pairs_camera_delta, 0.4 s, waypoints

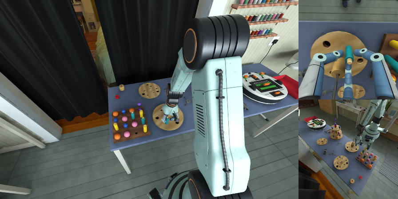R 122 124 786, -2 67 74, -97 -20 15, 29, tips 0 -21 146, 21 12 146, -19 11 147. Base. Camera 745, 0 -67 -74

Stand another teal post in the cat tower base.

position x=+0 y=-7 z=-8 grip=+5 thumb thumb_x=+0 thumb_y=-4 thumb_z=+0 index index_x=+1 index_y=+0 index_z=+0 middle middle_x=-4 middle_y=+2 middle_z=+0
